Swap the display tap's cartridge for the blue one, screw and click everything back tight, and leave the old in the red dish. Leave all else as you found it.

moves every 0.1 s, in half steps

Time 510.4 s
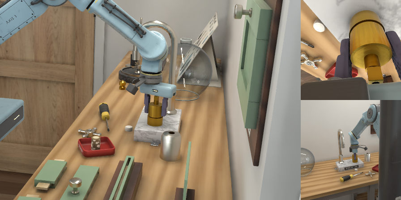C519 R507628598500600500587500450044e436536594

R513502519499610502500
R516502515499608502500
R517502512499610502500
R520502508499610502500
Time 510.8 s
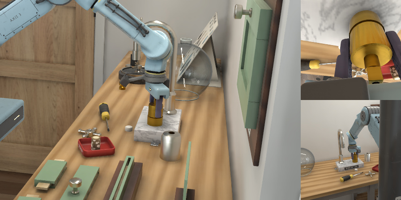C519 R510628601501600500531500405044e438537603

R520502502499610502500
R520502498499610502500
R519502493499612502500
R517502491501608502500
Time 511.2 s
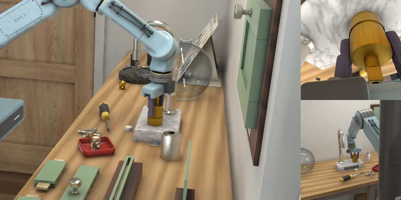C519 R515628600501600500441500419044e442541611

R511502493501576502500
R503502497499530502500
hold
hold
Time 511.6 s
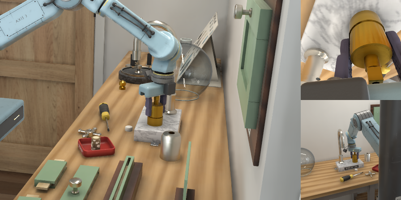C519 R516628599501600500424500435044e443543613

R500502500500500500510
R500502500500500500509
hold
hold
